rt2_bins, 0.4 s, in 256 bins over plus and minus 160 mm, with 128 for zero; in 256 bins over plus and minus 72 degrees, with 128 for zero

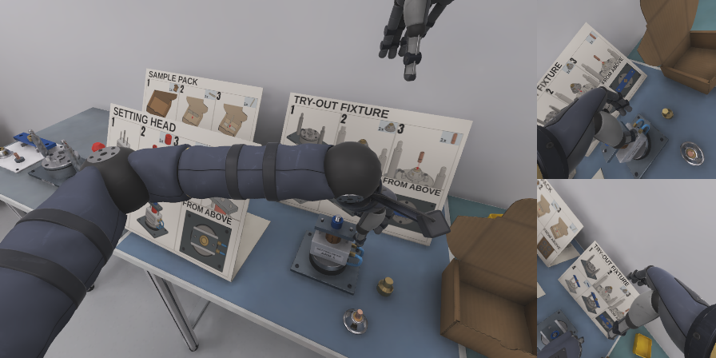R 586 -172 411, 0 0 -100, 100 0 0, 96, tips 15 -12 123, 21 106 124, 4 106 125, -13 107 122, -28 104 102. L 457 -161 142, 1 -1 -100, -73 68 -1, 34, tips 15 -22 124, 24 -71 125, 6 -71 125, -10 -41 65, -21 -40 58. Base. Camera 135 5 531, 77 5 -64, 6 -100 0

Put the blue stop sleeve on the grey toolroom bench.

0 128 128 128 128 128 128 0 128 128 128 128 128 128 128 128 128 128 128 128 128 128 128 145 158 160 128 129 154 164 128 128 128 128 128 128 128 128 128 128 128 128 128 128 128 128 128 128
